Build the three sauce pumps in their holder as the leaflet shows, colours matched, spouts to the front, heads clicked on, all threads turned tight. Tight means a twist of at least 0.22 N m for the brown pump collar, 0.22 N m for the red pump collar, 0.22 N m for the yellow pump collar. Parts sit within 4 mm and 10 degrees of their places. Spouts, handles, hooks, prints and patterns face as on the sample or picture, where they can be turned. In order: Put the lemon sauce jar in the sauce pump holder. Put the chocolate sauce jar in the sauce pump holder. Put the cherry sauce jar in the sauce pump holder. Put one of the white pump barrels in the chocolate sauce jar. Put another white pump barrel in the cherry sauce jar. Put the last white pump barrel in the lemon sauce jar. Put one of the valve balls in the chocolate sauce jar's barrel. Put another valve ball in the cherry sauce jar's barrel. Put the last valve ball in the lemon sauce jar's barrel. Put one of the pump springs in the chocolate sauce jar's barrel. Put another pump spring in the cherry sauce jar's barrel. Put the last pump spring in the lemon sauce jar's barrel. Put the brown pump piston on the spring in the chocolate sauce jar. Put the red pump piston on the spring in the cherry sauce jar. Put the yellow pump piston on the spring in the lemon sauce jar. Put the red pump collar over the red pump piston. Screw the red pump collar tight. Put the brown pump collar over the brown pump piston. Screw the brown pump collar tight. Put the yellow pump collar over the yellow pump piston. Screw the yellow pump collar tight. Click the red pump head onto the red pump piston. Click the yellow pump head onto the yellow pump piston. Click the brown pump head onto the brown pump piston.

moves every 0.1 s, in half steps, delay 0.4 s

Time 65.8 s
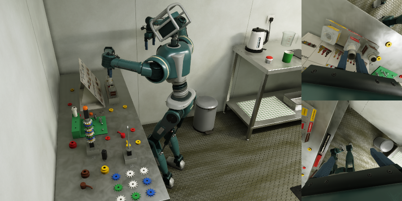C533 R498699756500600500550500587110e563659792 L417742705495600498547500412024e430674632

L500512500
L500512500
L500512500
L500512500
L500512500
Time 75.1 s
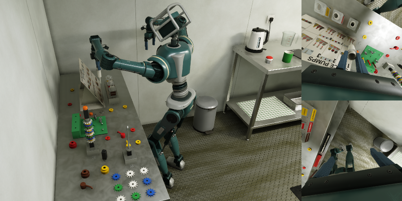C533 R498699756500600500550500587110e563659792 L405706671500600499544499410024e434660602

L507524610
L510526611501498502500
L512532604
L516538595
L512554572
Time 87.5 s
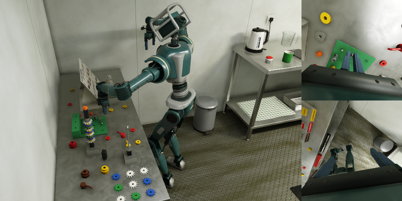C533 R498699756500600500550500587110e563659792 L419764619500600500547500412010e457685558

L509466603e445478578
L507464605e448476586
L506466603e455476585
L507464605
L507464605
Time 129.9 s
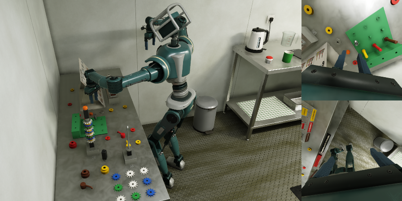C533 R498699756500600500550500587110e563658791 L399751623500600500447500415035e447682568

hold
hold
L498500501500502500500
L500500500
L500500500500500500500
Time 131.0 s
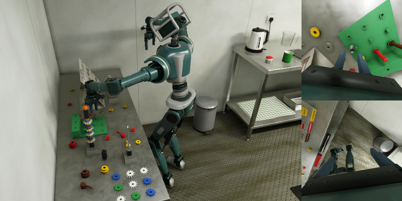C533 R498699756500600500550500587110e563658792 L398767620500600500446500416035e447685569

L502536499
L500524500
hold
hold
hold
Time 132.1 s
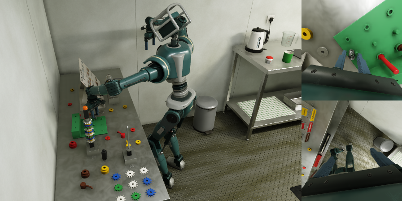C533 R498699756500600500550500587110e563658792 L398777619500600500446500416028e445688571

L501490502
L501470502
L500448500
L500432500
L500418500
L500402500
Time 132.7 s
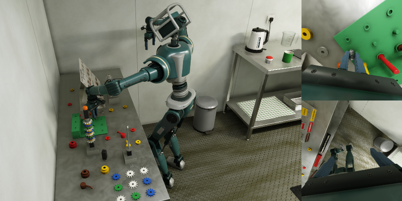C533 R498699756500600500550500587110e563658792 L398776620500600500446500416017e445688570

L501392504
L502390512e508476494
L504398530e492468512
L507416556e477470529
L511442584
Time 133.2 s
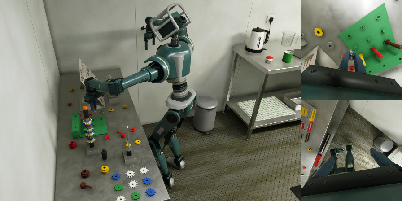C533 R498699756500600500550500587110e563658792 L398758619500600500446500416017e449684566

L512472601
L513494608
L515504611
L517504613
L515504614e464484586
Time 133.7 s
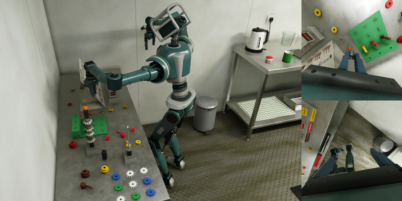C533 R498699756500600500550500587110e563658791 L400735630500600500446500416017e445678570

L514504612
L514504610
L515506611
L515506611
L515504611
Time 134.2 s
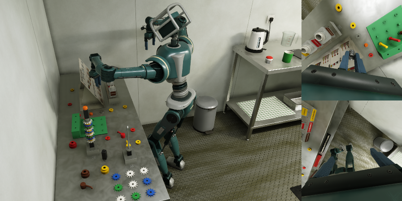C533 R498699756500600500550500587110e563658791 L404734659500600499446500416017e434674591

L515504611
L515504611
L516504608501500502500
L516504605
L513504602
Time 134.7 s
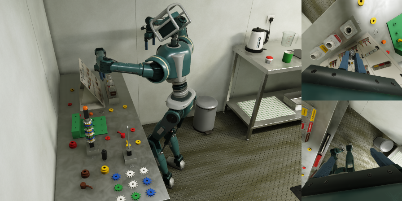C533 R498699756500600500550500587110e563658791 L407736688501600499446500416017e429674616

L510510582
L506520549
L502520522
L501512507
L498504501
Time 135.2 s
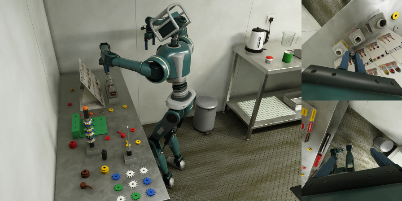C533 R498699756500600500550500587110e563658791 L411737716501600500446500416017e433676644

hold
hold
hold
hold
hold
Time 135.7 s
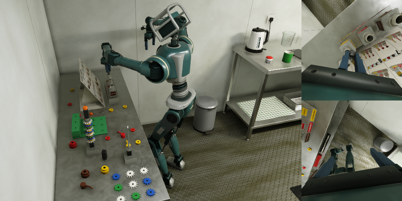C533 R498699756500600500550500587110e563658791 L412740723500600500446500416017e436679651

L497500513
L495502525
L496506527
L497510518
hold
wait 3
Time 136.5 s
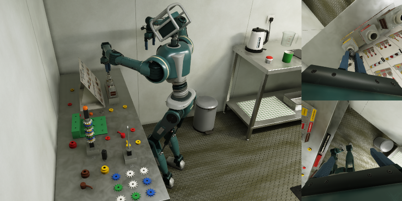C533 R498699756500600500550500587110e563658792 L411741727500600500446500416017e438680656

L500504500
L498510501
L498514501
L500512500
L500512500
L500500500
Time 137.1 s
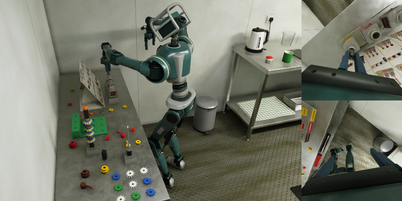C533 R498699756500600500550500587110e563658792 L411742728500600500446500416017e439681658

hold
hold
hold
hold
hold
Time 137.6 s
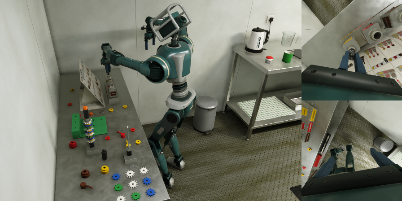C533 R498699756500600500550500587110e563658791 L411743728500600500446500416017e439682658

L500504500
L500506500
hold
hold
L500502500
L499496498
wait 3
L502500499
L502502499
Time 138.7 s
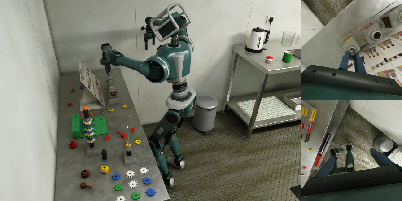C533 R498699756500600500550500587110e563658792 L411743728500600500446500416017e439682658

L502502499
L502504499
L500506500
L500508500
L500500500
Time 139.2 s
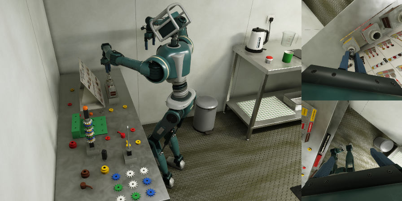C533 R498699756500600500550500587110e563658792 L411743727500600500446500416017e439682657

hold
hold
hold
hold
hold
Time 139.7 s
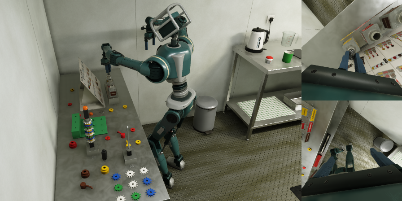C533 R498699756500600500550500587110e563658791 L411743727500600500446500416017e439682657

L500504500
L500506500
L500506500498500501500
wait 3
L500502500
L500496500
L501496502
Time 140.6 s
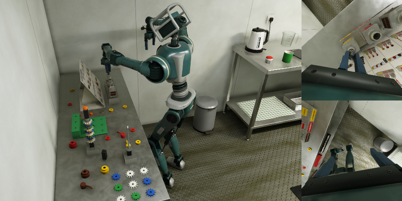C533 R498699756500600500550500587110e563658792 L411743727500600499446499416017e439682658

L500496503500498500500
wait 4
L501504502
L500506500
L500506500
L500506500
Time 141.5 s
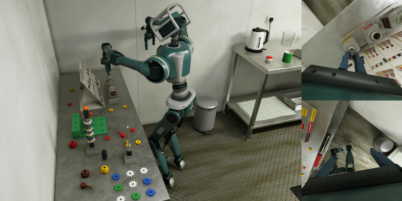C533 R498699756500600500550500587110e563658792 L411743728500600499447499415017e439681658

L500508500
L500510500
L500512500
L500512500
L500512500
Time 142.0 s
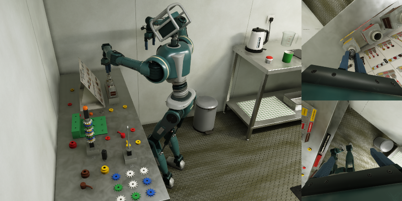C533 R498699756500600500550500587110e563658792 L412744728500600499447499415017e439682658

L500512500
L500512500
hold
hold
hold
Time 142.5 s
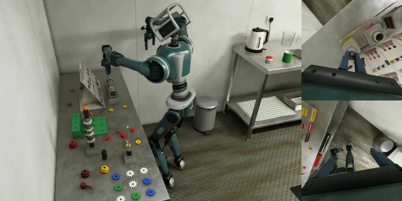C533 R498699756500600500550500587110e563658792 L411747728500600499447499415017e439683658

L500500500500500500514
hold
hold
hold
L502494499
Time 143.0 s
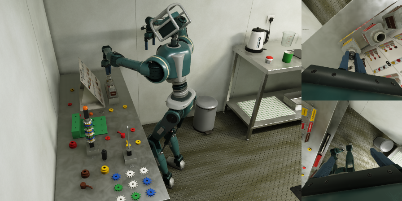C533 R498699756500600500550500587110e563658792 L411748728500600499447499415023e439684658

L501474494
L498456481
L492456455
L489468426
L485486402
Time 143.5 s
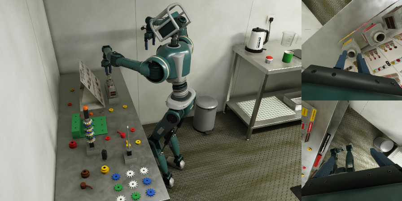C533 R498699756500600500550500587110e563658792 L412748727500600499447499415031e439684658

L483498390
L482504386
L482502386
L482502386
L484504385
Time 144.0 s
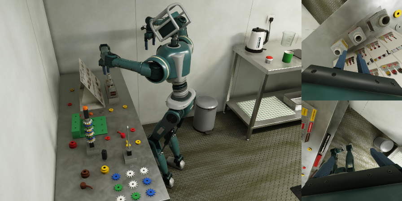C533 R498699756500600500550500587110e563658792 L409740711499600499447499415031e432678642

L485504386
L484504385
L482504386e522498403
L483504387
L485502389
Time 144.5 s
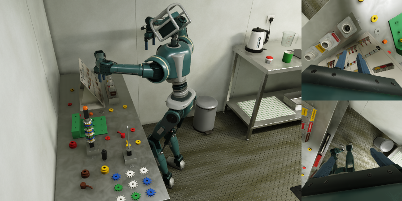C533 R498699756500600500550500587110e563658792 L404740678499600500447499415031e429677608

L483504387
L483502387
L482502386
L483502387
L483504387
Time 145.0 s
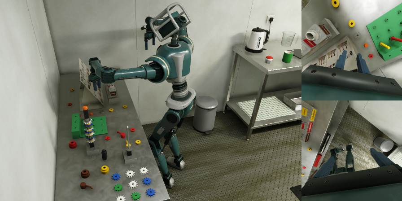C533 R498699756500600500550500587110e563658792 L401741652499600500447499415031e435678588

L483504387
L482504386
L483504387
L483504387500498500500
L483508387
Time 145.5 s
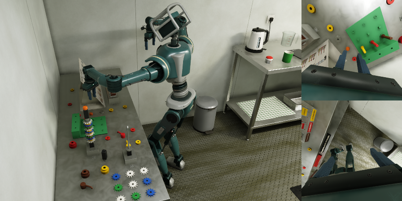C533 R498699756500600500550500587110e563658792 L396742619499600500447499415031e449682566

L484518392
L488542409
L491560435
L495564463
L496548485
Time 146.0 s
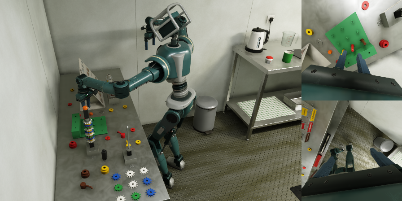C533 R498699756500600500550500587110e563658792 L392743593499600500447500415031e458684558

L499526498
hold
hold
hold
L500500500
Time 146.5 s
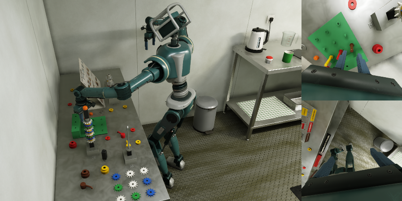C533 R498699756500600500550500587110e563658792 L390757581500600500447500415031e460686556

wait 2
L497514500
L496530498
L494544499
L496548498
L499548498
L500544500
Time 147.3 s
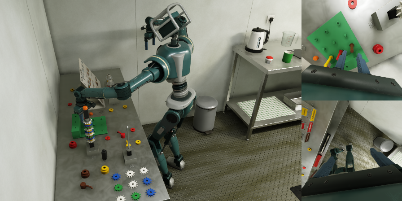C533 R498699756500600500550500587110e563658792 L390758581499600500448499415031e460686556

L500532500
L499520498
Re500502500 L500510500e494494505
hold
L498498501
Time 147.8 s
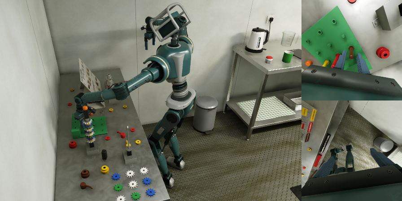C533 R498699756500600500550500587110e563658792 L389770581500600500447500415031e456687559

L502500499500500500469
hold
L500500500
hold
hold
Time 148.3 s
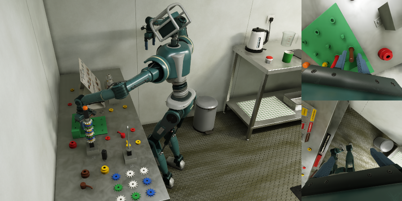C533 R498699756500600500550500587110e563658792 L389772581499600500447500415031e455687560

hold
L500496500
L501478504
L506458513
L516448541
L525446570
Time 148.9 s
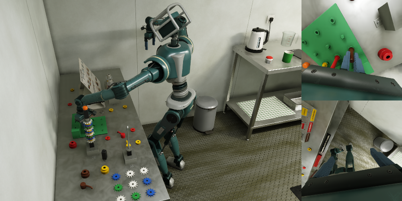C533 R498699756500600500550500587110e563658792 L389772581499600500447500415012e455687560

L536454592
L539462599
L539466605
L539466605
L542466605
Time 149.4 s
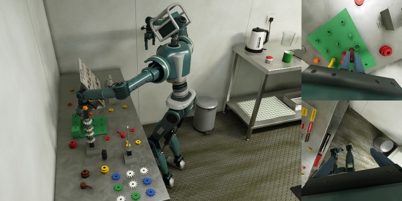C533 R498699756500600500550500587110e563658792 L392762589499600500447499415012e458686558

L542466605
L540466604e462482541
L540466604e458478547
L540464604e458476552
L540466604
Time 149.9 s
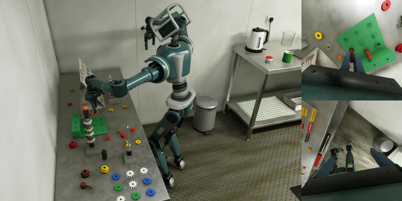C533 R498699756500600500550500587110e563658792 L403753615499600499447499415012e454684561

L539466605
L540466604
L542464605
L540464604
L537468596e473472584
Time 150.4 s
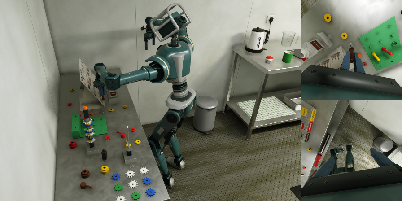C533 R498699756500600500550500587110e563658792 L413744643499600499447499415012e443679574

L532474584
L523492561
L512508534
L503512513
L501506504
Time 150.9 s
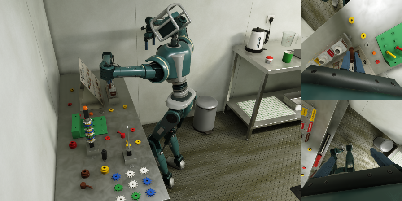C533 R498699756500600500550500587110e563658792 L424735669499600499447499415012e433673595

hold
L500500500
hold
hold
hold
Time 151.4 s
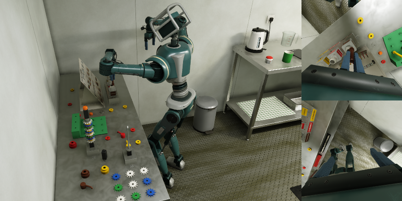C533 R498699756500600500549500587110e563658791 L427735678499600500448499415012e431672603

L490502510
L482504519
L484510521
L490512513
L494508505
hold
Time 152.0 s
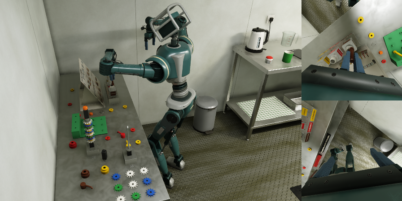C533 R498699756500600500550500587110e563658791 L426735679499600500447499415012e431672604

L500500500
hold
L500502500
L500506500
L500510500
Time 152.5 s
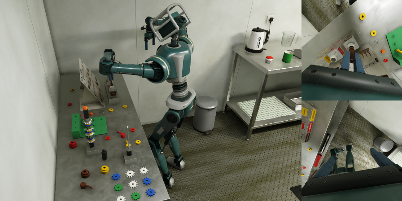C533 R498699756500600500550500587110e563658791 L423737682499600500447499415012e430673607

L500512500
L500512500
L500512500
L500514500
L500514500
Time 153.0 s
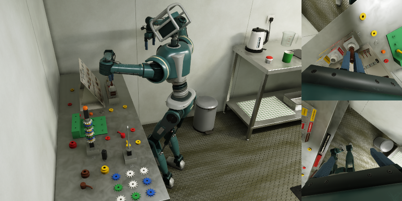C533 R498699756500600500550500587110e563658791 L424738682499600500447499415012e430674607

L500516500
L500516500
L500516500
L499516498
L499516498
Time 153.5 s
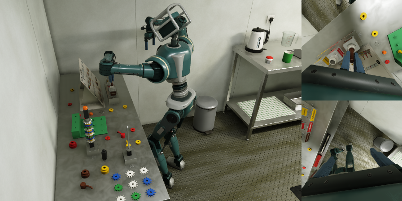C533 R498699756500600500550500587110e563658791 L424741682499600500447499415012e430675608

L499516498
L500518500
L500516500
hold
L500500500
